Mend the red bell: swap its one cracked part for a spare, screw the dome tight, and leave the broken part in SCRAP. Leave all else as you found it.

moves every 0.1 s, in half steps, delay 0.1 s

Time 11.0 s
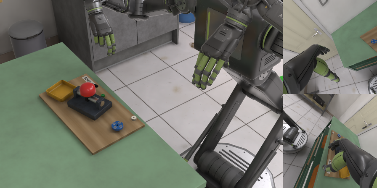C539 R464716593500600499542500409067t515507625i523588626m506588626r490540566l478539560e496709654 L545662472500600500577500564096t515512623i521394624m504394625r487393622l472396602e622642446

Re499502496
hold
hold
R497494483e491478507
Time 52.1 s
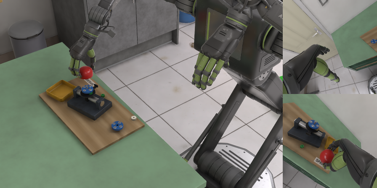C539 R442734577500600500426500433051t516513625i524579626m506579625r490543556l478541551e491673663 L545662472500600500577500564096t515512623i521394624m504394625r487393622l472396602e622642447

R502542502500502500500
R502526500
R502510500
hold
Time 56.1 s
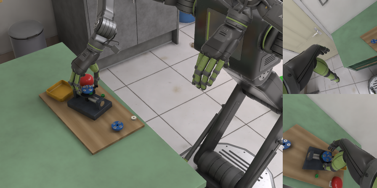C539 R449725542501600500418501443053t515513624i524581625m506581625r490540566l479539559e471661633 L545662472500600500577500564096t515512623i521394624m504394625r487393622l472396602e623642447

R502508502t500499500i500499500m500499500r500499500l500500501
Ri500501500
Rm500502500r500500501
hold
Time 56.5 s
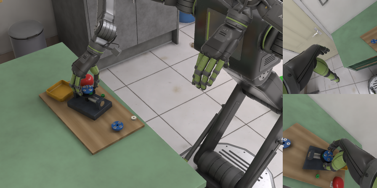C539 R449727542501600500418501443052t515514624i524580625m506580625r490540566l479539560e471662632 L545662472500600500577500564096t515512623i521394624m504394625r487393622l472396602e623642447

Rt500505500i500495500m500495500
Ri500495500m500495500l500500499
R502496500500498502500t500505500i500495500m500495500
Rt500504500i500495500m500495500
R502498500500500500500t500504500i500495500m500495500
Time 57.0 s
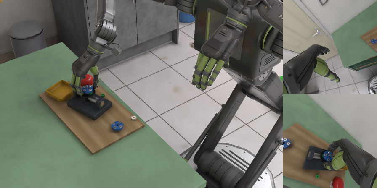C539 R449727542500600500418500442044t515517624i524576625m506576625r490540566l478539560e471662632 L545662472500600500577500564096t515512623i521394624m504394625r487393622l472396602e623642447

Rt500504500i500495500m500495500
R502498500t500504500i500500499m500499500
Rt500502499i500498499m500499499
Rt500506499i499496499m500497499r500500498l501500499
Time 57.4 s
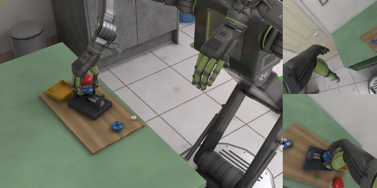C539 R448727542500600500418500442037t515520625i524573626m506572626r490540566l478539559e471662632 L545662472500600500577500564096t515512623i521394624m504394625r487393622l472396602e623642447

Rt501510498i499493499m500494498r500500497l501500497
R502496500t501511498
R502488500m500494498r500500497l501500497
R502476500r500500497
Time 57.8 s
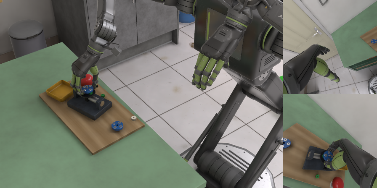C539 R449727542500600500418501442036t515521624i524572625m506572625r490540564l479539557e471662632 L545662472500600500577500564096t515512623i521394624m504394625r487393622l472396602e623642447

R502456502r500500497l500500498
R503444494500498500500r500500497l500500498
R509454461500494500500
R511474427500492500500m500495499r500500497l500501498
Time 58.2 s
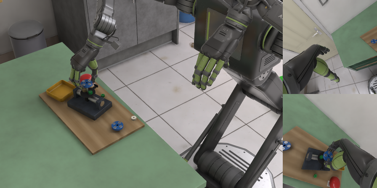C539 R449719542500600500419500442035t515521624i524572625m506571625r491540560l479539554e472660633 L545662472500600500577500564096t515512623i521394624m504394625r487393622l472396602e623642447

R512500407500488500500e479482411
R512524405500486500500e482490414
R513544413500484502500r499501499l500501499
R513556425500484502500
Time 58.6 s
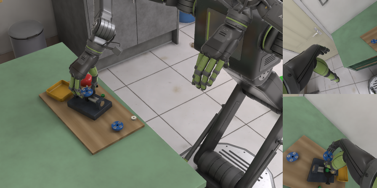C539 R451719524501600501424501435035t515521624i524572625m506571625r491540558l479540552e468656616 L545662471500600500577500564096t515512623i521394624m504394625r487393622l472396602e622642447

R510570441498486500500
R506580456498488500500r500501499l500501499
R502576474500490502500
R502564490500494502500
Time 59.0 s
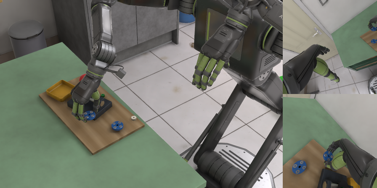C539 R453734510501600501431501428035t515521624i524572625m506571625r490541557l478541552e466662602 L545662472500600500577500564096t515512623i521394624m504394625r487393622l472396602e623642447

R502544500r500502499
R502528502
R502512502
hold
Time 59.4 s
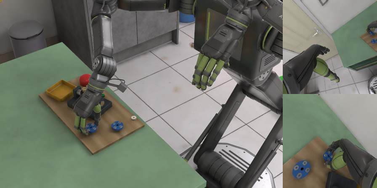C539 R453745508501600501433501426035t515521624i524572625m506571625r490543556l478542551e466668599 L545662472500600500577500564096t515512623i521394624m504394625r487393622l472396602e623642447

hold
hold
R500500502500498500500t500505499i500497499m500497499
R500498502t500501500i500500501m500499500
Rt500498500i500502500m500502500
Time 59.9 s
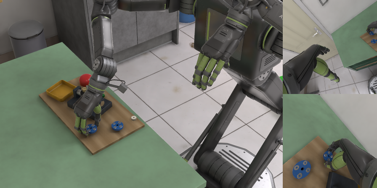C539 R453745508500600500434500425036t515521624i524572625m506571625r490543556l478542551e466669599 L545662472500600500577500564096t515512623i521394624m504394625r487393622l472396602e623642447

Rt500496500i500504500m500505500
R502490502t500494500i500507500m500508500r500499502l500499501
R502478502i500505500r500497503l500500503
R502468500r500498506l500499504
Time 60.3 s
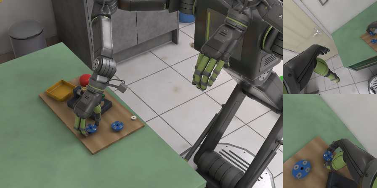C539 R453745509501600501434501425044t515517624i524576625m506576625r490543556l478542551e466668599 L545662471500600500577500564096t515512623i521394624m504394625r487393622l472396602e623642447

R502470502t500499500m500501500r500499504l501497504
R502480502l501498505
Rr500501504
hold
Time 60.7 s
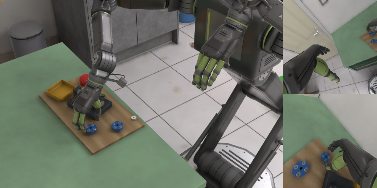C539 R453739509500600500434500425050t515514624i524579625m506580625r490540561l479539556e466666601 L545662472500600500577500564096t515512623i521394624m504394625r487393622l472396602e623642447

Rr500500502l500500502
Ri500501500r500500501
Rt500497501i499504501m500495498
Rt500489501i497513501m499482489
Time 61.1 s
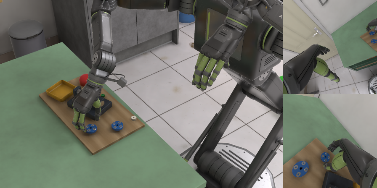C539 R453739509500600500434501425051t515514624i524579625m506580625r490541565l478539559e466666600 L545662472500600500577500564096t515512623i521394624m504394625r487393622l472396602e623642447

Rt500481500i495521500m499469471r500499501
Rt500478498i494521498m500470458
Rt500484498i494513497m501485465
Ri496505498m501495479
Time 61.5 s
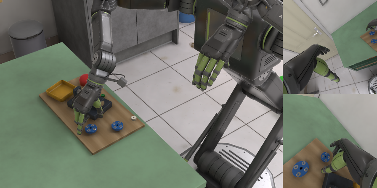C539 R453739509500600500434501425066t515493624i518603625m505545589r490540566l478539560e466666600 L545662472500600500577500564096t515512623i521394624m504394625r487393622l472396602e623642447

Rm500499492
Rm500499496
hold
hold
hold
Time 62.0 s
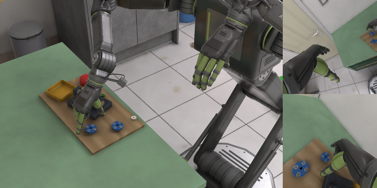C539 R453739509500600500434501425070t515488623i515603625m506544574r490540566l478539560e466666600 L545662472500600500577500564096t515512623i521394624m504394625r487393622l472396602e623642447

hold
R500484502500498500500t500514502i500490501
R499468508500496500500t500516501i500488501
R495448528498494500500t500514499i500489500
R492438547498490500500t500509493i500491491e505468556
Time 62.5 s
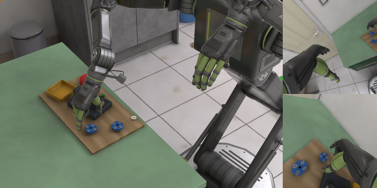C539 R453735510500600500435501424051t515502625i515592626m506544574r490540566l478539560e466664602 L545662471500600500577500564096t515512623i521394624m504394625r487393622l472396602e623642447

R486440567500486500500t500510487i500490485
R484450580500484500500t501510484i501489483
R483462588500482500500t501511488i501490490
R480472590500482498500t501511494i501490496
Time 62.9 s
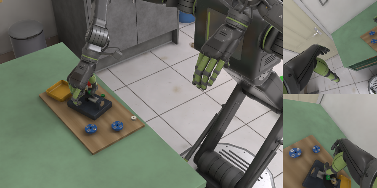C539 R449723525500600500443500418032t516514610i516578610m506544574r490540566l478539560e468659618 L545662472500600500577500564096t515512623i521394624m504394625r487393622l472396602e623642447

R480484590500486498500t500502498i500499499m500500499l500500499
R484496582500488500500t500503499i500496499m501500500l501500500
R490510555502492500500i500498500m501500500
R495518528502496500500t500503500m500500501
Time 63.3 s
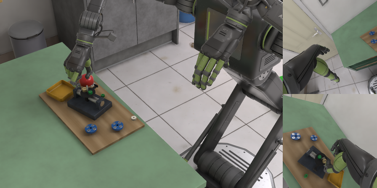C539 R445721543500600499452499412022t516521606i517572607m506544574r490540566l479539559e473662637 L545662472500600500577500564096t515512623i521394624m504394625r487393622l472396602e623642447

R499514508
R502504502t500501500i500498500m499500500
Rt501503499i501496498m500500497r500500498l500500498
Rt500499500i500499500m500500499r499500500l499500500
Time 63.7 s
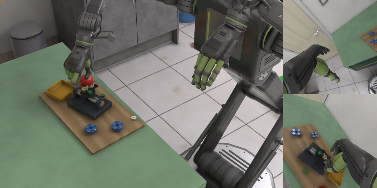C539 R444724544500600500453500412018t516523606i517569608m506544574r490540566l479539560e474663639 L545662472500600500577500564096t515512623i521394624m504394625r487393622l472396602e623642446

Rt501500500i500501500m500500501r500500501
Rr500500501l500500501
R502504500t500501500m500500501
R502516500
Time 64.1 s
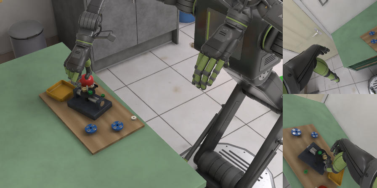C539 R444723545500600500453500412018t517524606i517569607m506544574r490540566l478539559e474663639 L545662472500600500577500564096t515512623i521394624m504394625r487393622l472396602e623642446

R502528500
R502534500
R504534501
R502526500e497500493
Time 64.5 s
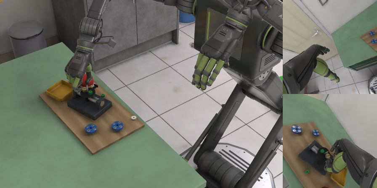C539 R445730545500600500453500412017t517525606i517570607m506544574r490540566l479539559e474665639 L545662472500600500577500564096t515512623i521394624m504394625r487393622l472396602e623642447

R502514500
hold
R502500500
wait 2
Rt500505500i500496501
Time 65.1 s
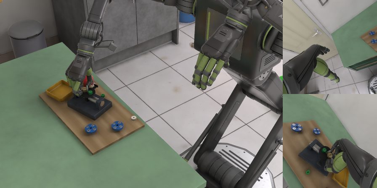C539 R445733545500600500453500412017t517525606i517569607m506544574r490540566l479539559e473665638 L545662472500600500577500564096t515512623i521394624m504394625r487393622l472396602e623642447

hold
Ri500496501
Ri501495500
Ri501495500
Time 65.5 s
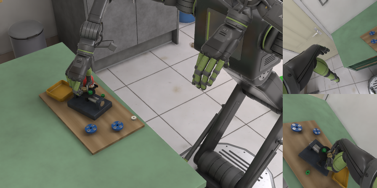C539 R445733544500600500453500412010t517529606i517565608m506543574r490540566l479539559e473665638 L545662472500600500577500564096t515512623i521394624m504394625r487393622l472396602e623642447

Rt500497500i500495500
Rt500496500i500496500
Ri500496500
Rt500502500i500499500
